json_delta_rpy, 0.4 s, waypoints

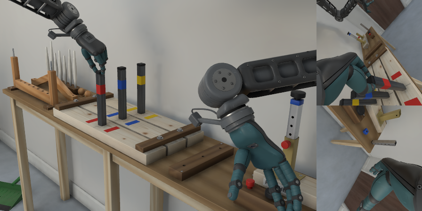R -235 -246 197, -76 -11 -64, 45 -79 -41, 96, tips 15 -12 123, 21 106 124, 4 106 125, -13 107 122. L 366 329 251, 30 -13 -94, 40 92 0, 10, tips 15 -29 124, 15 -64 125, 7 -44 63, -10 -42 56. Base. Camera -816 -216 565, 91 25 -33, 27 -96 1

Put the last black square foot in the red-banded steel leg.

{"right": {"position": {"x": 0.0, "y": -0.1, "z": 0.0}, "thumb": {"thumb_x": 0.0, "thumb_y": 0.1, "thumb_z": 0.0}, "index": {"index_x": 0.0, "index_y": -0.1, "index_z": 0.0}}, "left": {"position": {"x": 0.0, "y": 0.0, "z": 1.0}, "grip": 0.14, "thumb": {"thumb_x": 0.0, "thumb_y": 3.3, "thumb_z": 0.1}, "index": {"index_x": -0.5, "index_y": -3.6, "index_z": 0.3}, "middle": {"middle_x": 0.0, "middle_y": 0.8, "middle_z": -0.1}, "ring": {"ring_x": 0.0, "ring_y": 0.8, "ring_z": -0.2}}}
